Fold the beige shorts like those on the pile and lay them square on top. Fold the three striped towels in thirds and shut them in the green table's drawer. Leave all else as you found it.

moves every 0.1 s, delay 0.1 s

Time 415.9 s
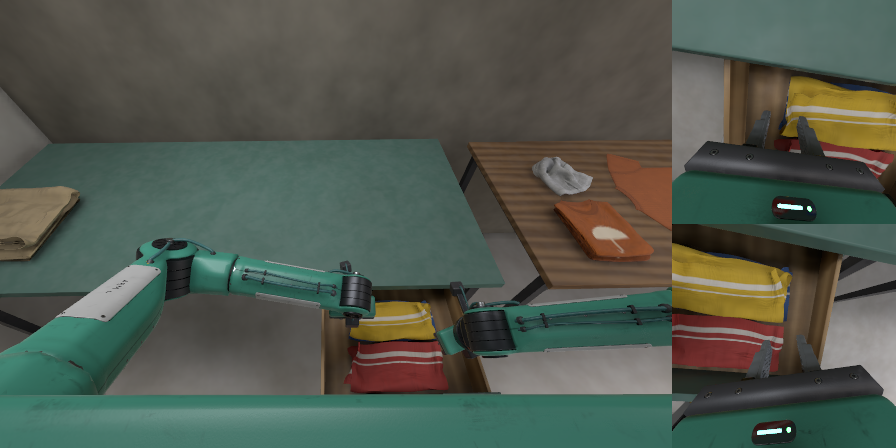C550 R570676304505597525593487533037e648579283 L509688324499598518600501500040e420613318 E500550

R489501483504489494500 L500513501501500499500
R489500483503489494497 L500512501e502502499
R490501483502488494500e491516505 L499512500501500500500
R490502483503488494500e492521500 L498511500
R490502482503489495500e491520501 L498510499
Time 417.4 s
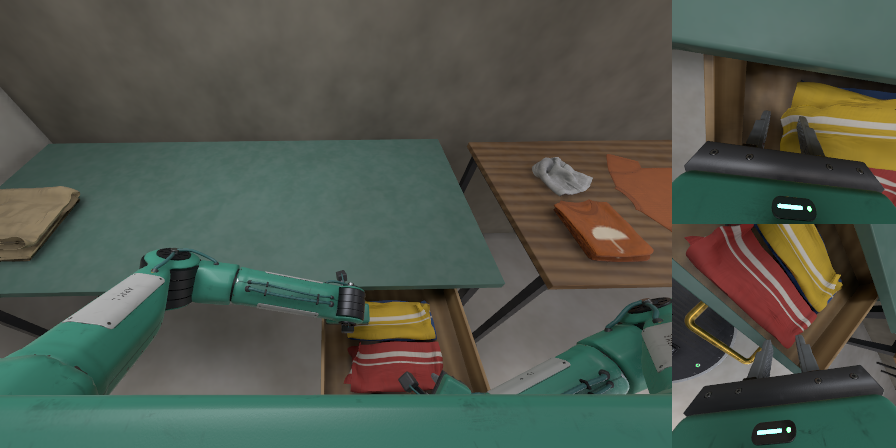C550 R553677277511588546546455576034e632610285 L507700325500598519600500500040e419616315 E500550

R490501481502488495500e492520485 L497498499
R489502479501488495500e493520483 L498493499
R488503478501488496500e493520482 L498487498499500500500
R488503479501488496500e494517482 L498481497
R489504480501487496500e495514482 L497478496499500500500
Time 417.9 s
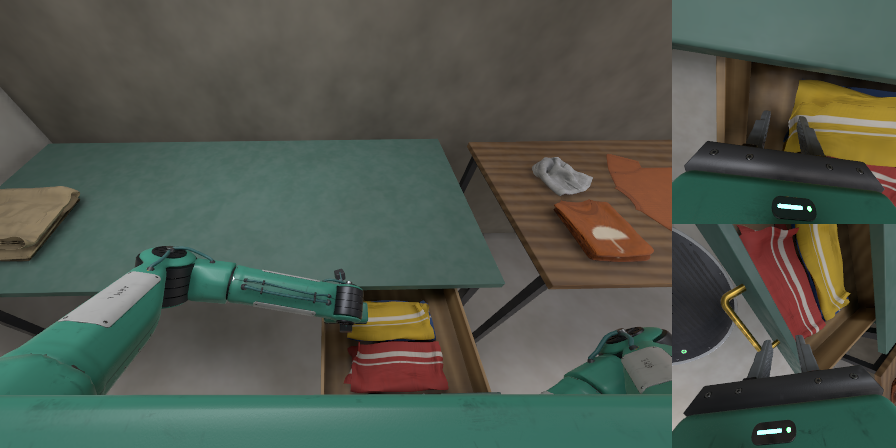C550 R548677267507586551524449583034e628621277 L505697325500598519600500500040e418615316 E500550

R492504483501489497500e497510486 L497478495499500500500
R494505486500492498500e498508489 L496478495499500500500
R495506488499494499500e499506490 L496479494499500500500
R495508489499496499500e500505489 L495479492498500500500
R497509491499497499500e501503489 L495478491
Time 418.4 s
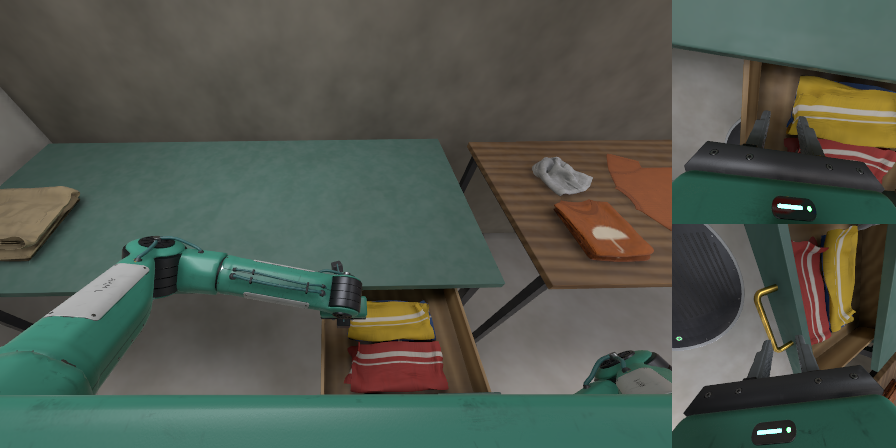C550 R543679259502585552506448585034e626627269 L504685323500599517600500500040e414610318 E500550

R497509492499497499500e502503490 L494478490
R498509494499497500500e503501491 L494480490499500500500
R499508496499497500500e504500491 L495483491
R500506498e505499491 L496487493499500501500
R500505499499499500500e503499492 L497492495
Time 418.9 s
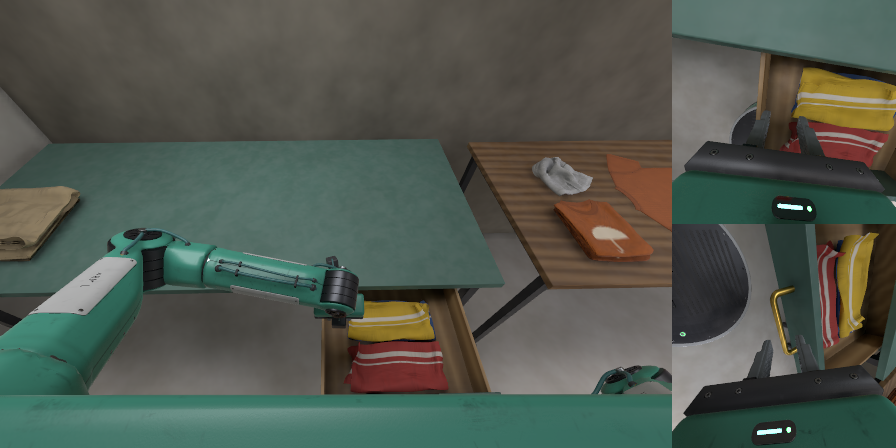C550 R542684255500586551501449586034e627628264 L501674318500599515600500500040e410606319 E500550

Re502499494 L498496497
hold
hold
hold
R499504500 L496496499
R499507502 L490490500500500500503
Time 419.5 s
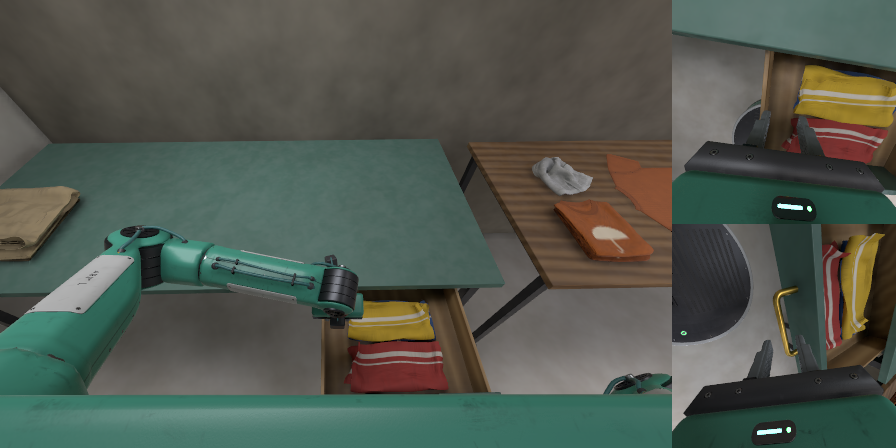C550 R542685255500587550500450587034e628628262 L500672317499599514600501500040e410605320 E500550

R498511504 L483484501
R498514505 L478481501
R498515506 L473480500
R498514506 L470481500500500500504
R499512505 L468483501e467482492
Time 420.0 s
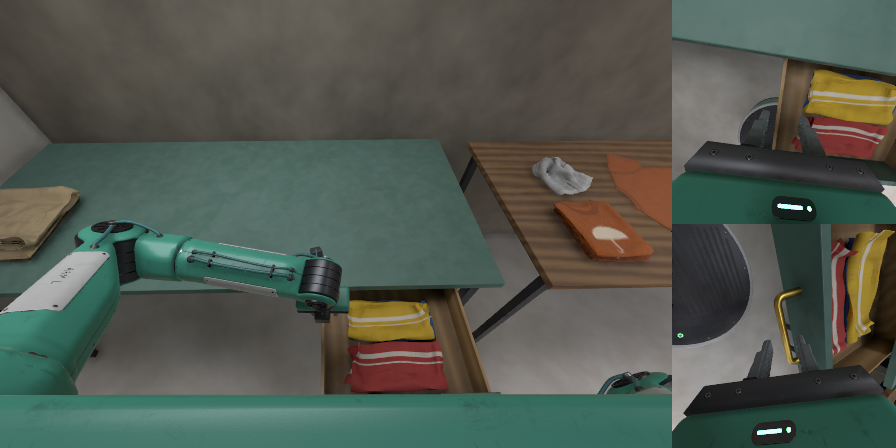C550 R541691258500587550500450587034e627628262 L491663318500599514600500500043e400600319 E500550

R500511504 L466485500e466481490
R500510504 L465487500
R500508504 L465488500
R499506503 L466491500
R500505502 L469494499500500500503
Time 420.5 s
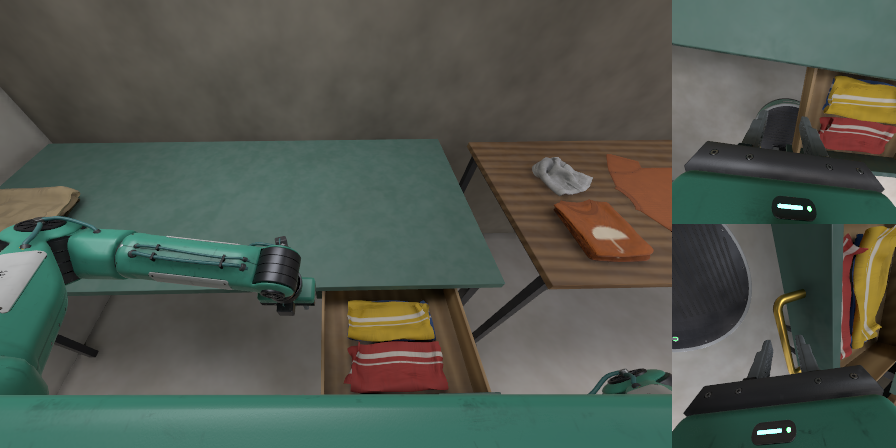C550 R541696261499587550500450587034e627628263 L473655318500599514600500500047e381591312 E500550

R500504501 L476497499
L485498500
R500501500 L493499500
hold
hold
